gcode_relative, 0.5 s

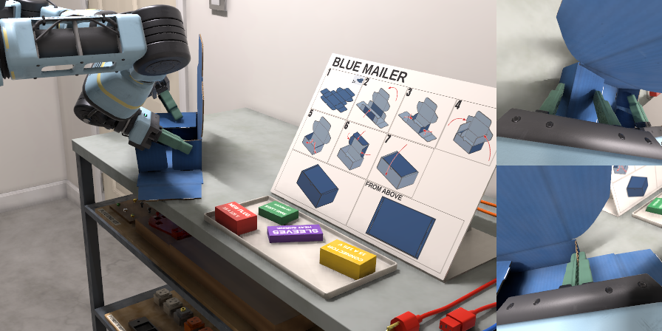R 507 -100 57, 80 -36 -49, -41 -91 0, 2. L 572 85 70, 28 -52 -81, -36 -84 42, 55. Base. Camera -31 -1264 486, 48 81 -35, 86 -51 0

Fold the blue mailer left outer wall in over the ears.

T1 G91 G1 X0.0 Y0.0 Z0.0 A0.0 B0.0 C0.0 S0.0
T2 G91 G1 X3.2 Y1.2 Z-21.4 A15.6 B-8.4 C-0.9 S36.5
